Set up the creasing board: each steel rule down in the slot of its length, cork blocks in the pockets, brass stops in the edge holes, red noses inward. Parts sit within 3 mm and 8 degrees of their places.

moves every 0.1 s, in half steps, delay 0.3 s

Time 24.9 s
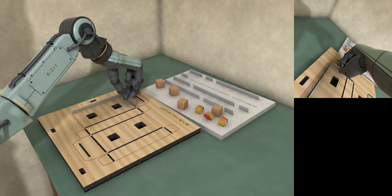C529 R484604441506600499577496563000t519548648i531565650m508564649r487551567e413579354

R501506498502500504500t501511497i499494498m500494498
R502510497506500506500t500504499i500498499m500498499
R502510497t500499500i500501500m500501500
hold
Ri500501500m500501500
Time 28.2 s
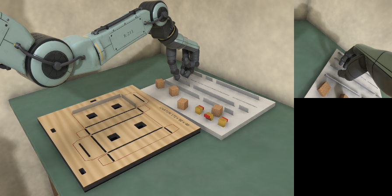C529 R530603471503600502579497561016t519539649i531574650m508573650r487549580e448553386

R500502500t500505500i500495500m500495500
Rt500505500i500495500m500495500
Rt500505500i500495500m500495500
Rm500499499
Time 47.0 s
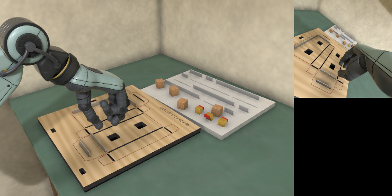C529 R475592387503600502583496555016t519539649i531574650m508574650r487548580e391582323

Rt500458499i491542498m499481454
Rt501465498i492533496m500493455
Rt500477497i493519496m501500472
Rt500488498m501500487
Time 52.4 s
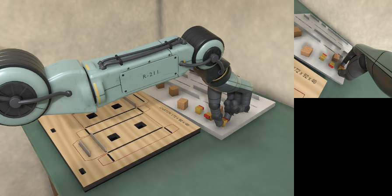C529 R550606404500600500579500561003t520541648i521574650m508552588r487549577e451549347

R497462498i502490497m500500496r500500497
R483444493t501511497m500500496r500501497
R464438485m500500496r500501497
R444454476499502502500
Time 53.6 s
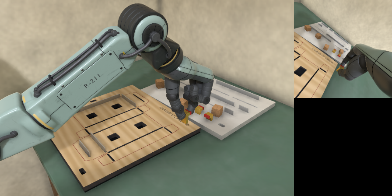C529 R521591391502600500580498560003t520541648i522573650m508553576r487551568e429568338

R402502456
R402502456499502502500
R404502457
R404502457
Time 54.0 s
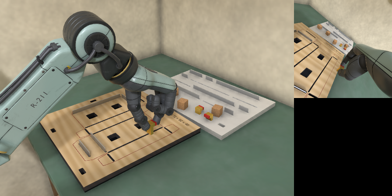C529 R497592380501600501581499558003t520541648i522573650m508554576r487551567e407579328

R402504456499502504500
R410514459
R422530465499502502500
R446540476t503511497i501491497
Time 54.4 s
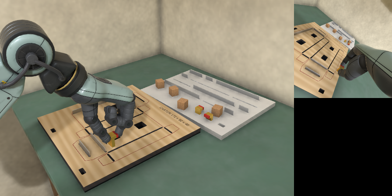C529 R478592372502600501582498557003t520541648i522573650m508554576r487551567e392582321

R475542490
R496534499
hold
R500502500499500502500
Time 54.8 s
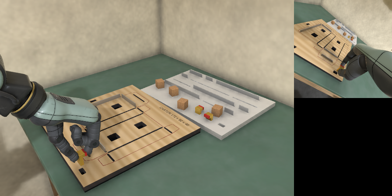C529 R464598365501600500583499556003t520541648i522573649m508554576r487551567e373582313

hold
hold
R502504501
R503510502
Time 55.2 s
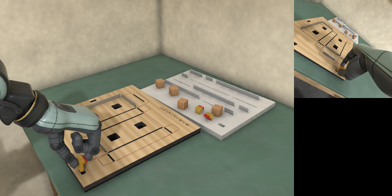C529 R464601365500600500583500556003t521541648i522573649m508554576r487551567e371582312

R502510501
R500508500
R500506500
R500506500
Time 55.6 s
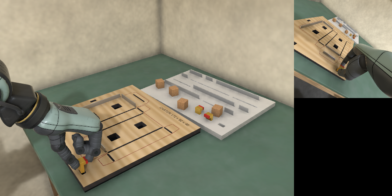C529 R464603365500600500583500556003t521541648i522573649m508554576r487551567e371582312

R500506500
hold
hold
hold
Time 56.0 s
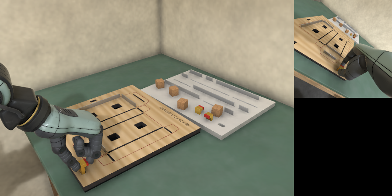C529 R464604365500600500583500556003t521542648i522574649m508554576r487551567e371582311

R500504500t500505499i500495499
R500508500t501500500i500499500
R500508500t500499500i500501500
hold
Rt500499500i500501500
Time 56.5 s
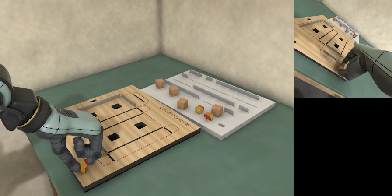C529 R464605365500600500583500556004t521541649i521574650m508554576r487551567e370582311

Ri500501500
R500500500t500495500i499505500m500500501r500500501
Rt499493500i499506500m500500502r500498506
Rm500498509
R500492500i499501500m499499510r500499506
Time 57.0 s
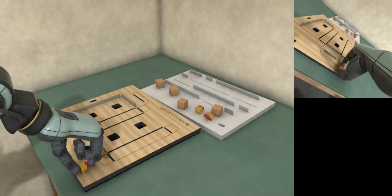C529 R464606365500600500583500556007t521539649i521576650m508554576r487551567e370582311

R500474500i500499500m499499509r500499507
R512460508m500499504r500499506
R537456527m500500503
R561464546500498500500m500501502r500500502
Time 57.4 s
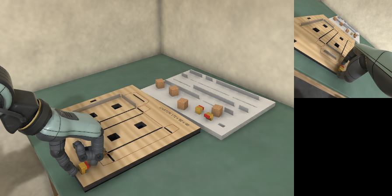C529 R464605365500600500583500556015t520533649i520581650m508552583r487549573e370582311

R576482559
R583494563500498500500m500501501
R585498564
R585500564501498498500
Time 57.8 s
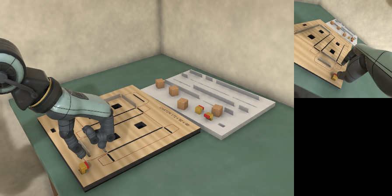C529 R471597371500600500582500557015t520532649i520580650m508552588r487548579e382583317

R586500562
R587500564501498498500
R585500564
R585500564501498498500
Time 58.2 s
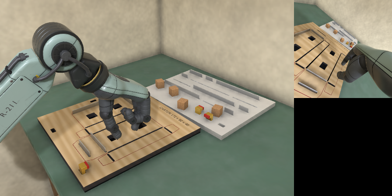C529 R490596385500600499581501558015t520532649i520580650m508553589r487549580e402580328

R585500564
R585500564502498497500
R585500564502498497500
R582500560501498498500
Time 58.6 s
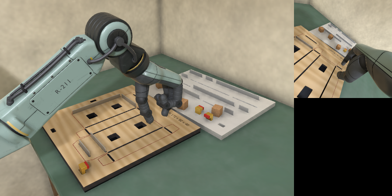C529 R509596399499600499581501559015t520532649i520580650m508553589r487549580e420572339

R576502556
R562506547502498497500
R539514531
R519518515
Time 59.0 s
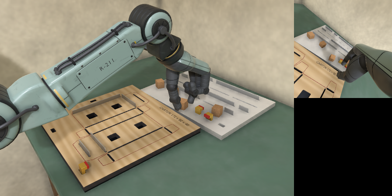C529 R530596415499600499579502561015t520532649i520580650m508553589r487549580e439556352

R507512504
R501504498
hold
hold
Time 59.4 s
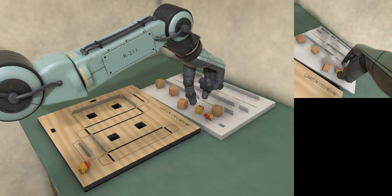C529 R537599421499600499579501561015t520532649i520580650m508553589r487549580e444551355

R500528500t500503500i500498500
R501552498t500505500i500496500
R499542497t500505500
Rt499505500i500496500
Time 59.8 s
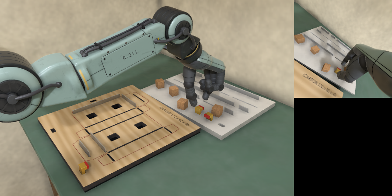C529 R537600421500600500579500561015t520532649i520580650m508553589r487549580e443552354

Rt499504500i500496500
Rt500504500i501496500
Rt500505500i500496500
Rt500502499i500499499
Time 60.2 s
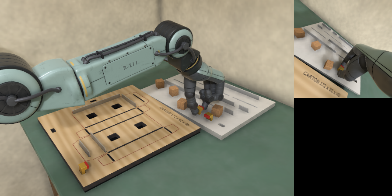C529 R537607421500600500579500561008t520537649i521577650m508553589r487549580e443552354

Rt501505498i501495498m500500498r500500498
Rt501507498i501493498m500500496r500500496
Rt501507498
Rm500500496r500500496
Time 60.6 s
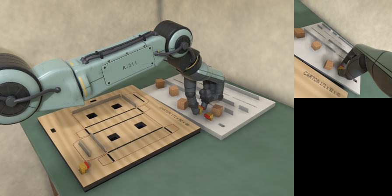C529 R537606421500600500579500561004t519540649i521574650m508553589r487549580e443552354

R500496500t501508498i501492498m500500496r500500497
R500482500t501510497i502490497m500500496r500500497
R497462501m500500496r500500497
R482444498t501511497i502489497m500500496r500501497
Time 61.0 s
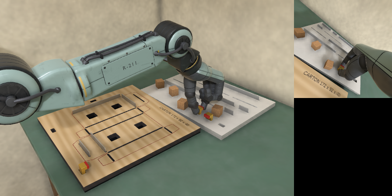C529 R537607421500600500579500561003t519541648i521573650m508553585r487549576e443552354

R463438494r500501497
R436454491500502500500m500500497r500501497
R416474489
R402492487499502502500m500501497r500501498
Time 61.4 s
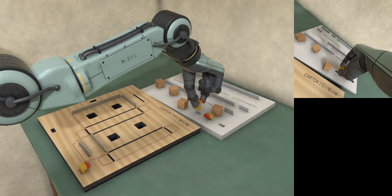C529 R536599421500600500579500561003t519541648i522573650m508553580r487549572e442553354

R398498487
R396502486
R396502486498502503500t502511497i501490497r499501499
R396500486
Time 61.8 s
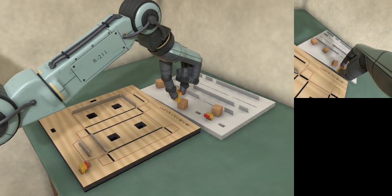C529 R519592418501600500580499560003t519541648i522573650m508553577r487550569e430564350

R398500487
R398502487501502503500
R396502486
R396502486
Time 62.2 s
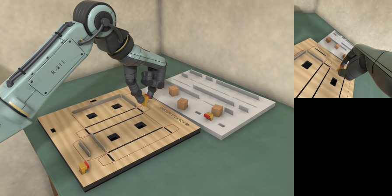C529 R496592415501600500581499559004t519541648i521573650m508554576r486551567e414573344

R396502486499500502500
R396502486499502502500
R398500487
R398502487498502503500
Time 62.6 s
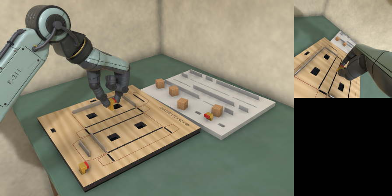C529 R473592411501600501581499558004t519541648i521573650m508554576r486552567e400579336

R398508487
R411522489
R429538491499500502500
R458544494
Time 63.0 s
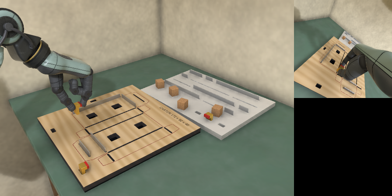C529 R451592408501600500582499557004t519541648i521573650m508554576r486552567e388582327

R485540497
R497524501
hold
hold
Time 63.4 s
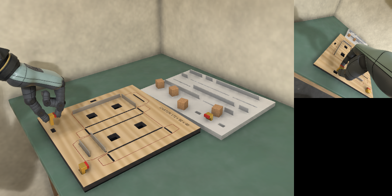C529 R435600405501600500583500556004t519541648i521573650m508554576r486552567e381583315

hold
R503504502
R505506503500502500500
R503508502
R501506503
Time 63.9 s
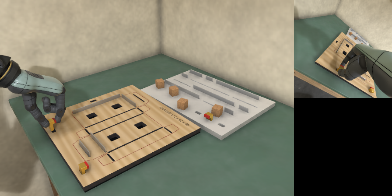C529 R435602406500600500583500556004t519541648i521573650m508554576r486552567e380583315

R500508500
R500508500
hold
hold
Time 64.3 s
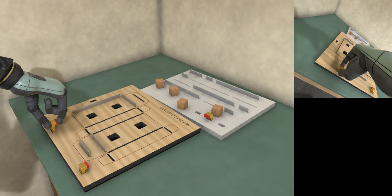C529 R436604406500600499583500556004t519541648i521573650m508554576r486552567e381583315

hold
R500504500t501506499i501495499
R500508500t501500500i500499500
R500508500t500499500i500501500
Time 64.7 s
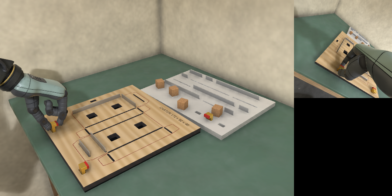C529 R436605406500600500583500556004t519541648i521573650m508554576r486552567e380583315

R500506500
Rt500500499i500501500
Rt500499500i500502500
Rt500495500i499506500m500500501r500500501
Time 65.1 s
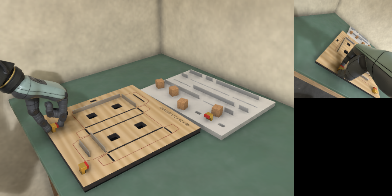C529 R436606406500600500583500556006t519539649i521574650m508554576r486552567e380583314

Rt500492500i499508500m500500502r500498506
Rt500494500i498509500m500498508r501497508
R500492500t500497500i498508500m500499506r501497508
R500474500m500499509r501499506
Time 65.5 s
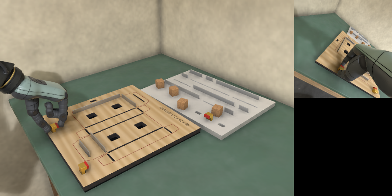C529 R436606406500600500583500556010t519536649i521576650m508554576r486551568e380583314

R512460501500506500500i500499500r500500504
R538456501500516500500i500496500m500500506r500500503
R544466503500520500500
R525484502i500497500
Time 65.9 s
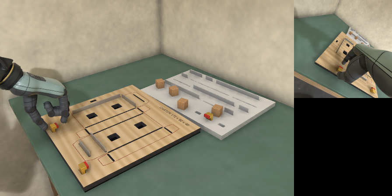C529 R436603406500600500583500555018t519531649i520585650m508552585r487548577e380583315

hold
Ri500499500
R498500499500500500500
R500500500 B503500500
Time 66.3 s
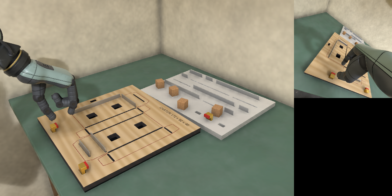C529 R443597407500600500589500546016t519532649i520581650m508552589r487548579e384582322

B514500500
B527500500
B535500500
B533500500
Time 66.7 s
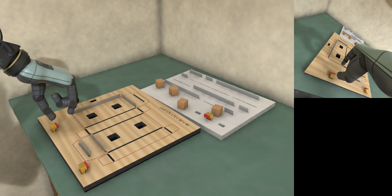C529 R443597407500600500589500546016t519531649i520581650m508552589r487548579e384582322

B522500500
hold
hold
hold
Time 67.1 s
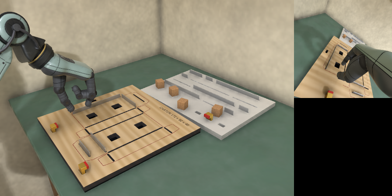C529 R454598419499600500589501547016t519532649i520581650m508552589r487548579e395582333

hold
hold
hold
hold
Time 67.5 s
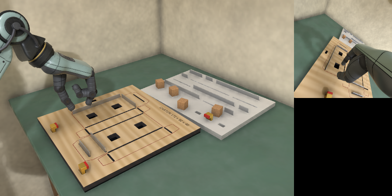C529 R453596417500600500589500546016t519532649i520581650m508552589r487548579e395582333

hold
hold
hold
R520498499500508500500
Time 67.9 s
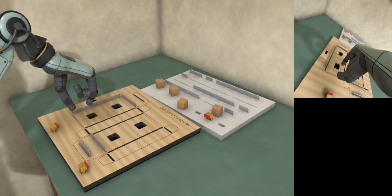C529 R453597418500600500589500547016t519532649i520581650m508552589r487548579e395582333

R541496496500518500500
R561496495500528500500
R575498495500534500500
R581498494500536500500
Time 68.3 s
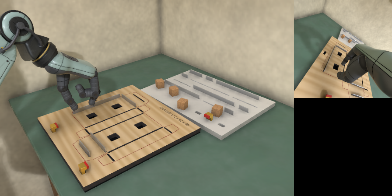C529 R456596417500600500590500543016t519532649i520581650m508552589r487548579e396582334

R581500494498536499500
R581500494499538497500
R581500494499538497500
R582498493498538499500
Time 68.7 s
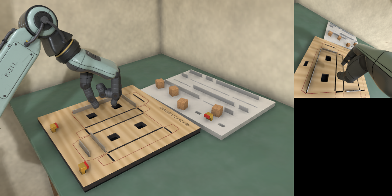C529 R473596416499600500598501518016t519532649i520581650m508552589r487548579e402581343

R583498495498536499500
R583500495499536497500
R581500494501538498500
R581498494501538498500
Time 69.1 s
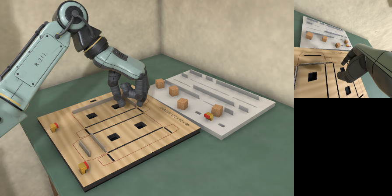C529 R491596415499600500599501489016t519532649i520581650m508552589r487548579e411577352

R581498494499536497500
R581500494498536499500
R581500494498536499500
R581498494499536497500
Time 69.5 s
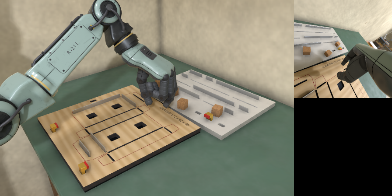C529 R509596414499600500592501461016t519532649i520581650m508552589r487548579e424571362

R581500494501536498500
R573500496501534498500
R565500496499530497500
R553506497499524497500
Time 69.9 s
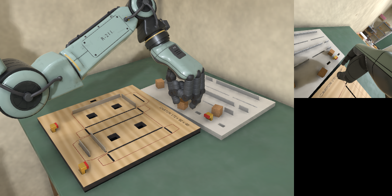C529 R530596413499600500576501435016t519532649i520581650m508552589r487548579e442557373

R536514497500516500500
R517516500500508500500
R506508499
R500500500501500498500
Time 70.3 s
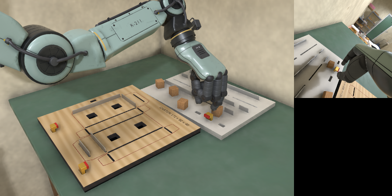C529 R541598412500600500563500422016t519532649i520581650m508552589r487548579e451547378

hold
hold
R499530502t500504500i500497500
R501552503t500505500i500495500
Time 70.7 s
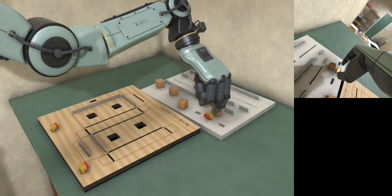C529 R542599412500600500561500421016t519532649i520581650m508552589r487548579e454543379

R500538500t500505500
R500510500t500504500i501495500
Rt500504500i501495500
Rt500504500i501495500
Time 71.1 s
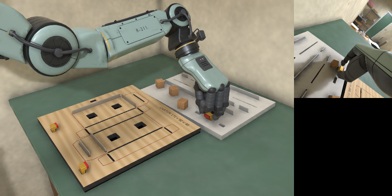C529 R542606412500600500561500421011t519535649i520577650m508552589r487548579e454543379

Rt500504500i500495500
Rt500502499i500497499
Rt501506498i501494498m500500498r500501498
Rt501507497i501493497m500500496r500500496
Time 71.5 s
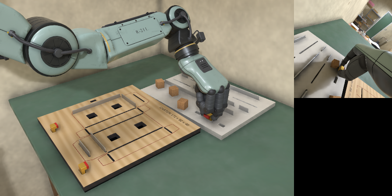C529 R542606412500600500561500421005t519539649i521573651m508552589r487548579e454543379

Rt500508498i501492498
Rm500500496r500500497
R500496500t501509498i502491498m500500496r500500497
R500480500t501511497i502489496m500500496r500500497
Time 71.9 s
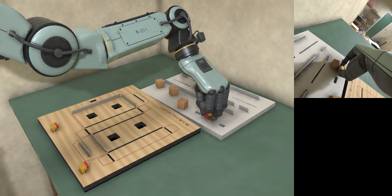C529 R542606412500600500561500421004t520540648i521572650m508553586r487549577e454543379

R499462502500498500500m500500496r500500497
R487444505500490500500t501511497i501488496m500500496r500501497
R471440512500482500500r500501497
R451456520500472500500t502512497m500500497r500501497
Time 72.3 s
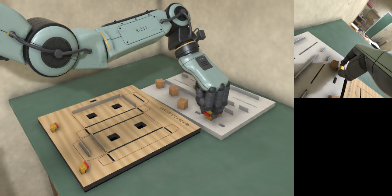C529 R542604412500600500561500421003t519540648i522572650m508553582r487548573e454543379

R433476525500466500500
R423490528499464502500m500501498r500501498
R422496530499462502500
R422500530500462500500
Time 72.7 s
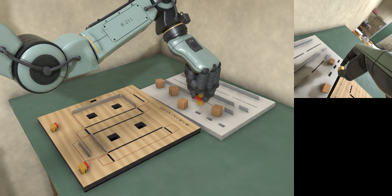C529 R534593415500600500574500432003t519540648i521572650m509553578r487550569e447551376

R423502528500464500500r500502499
R425502529499464502500
R424502531501462503500
R424500531501462503500
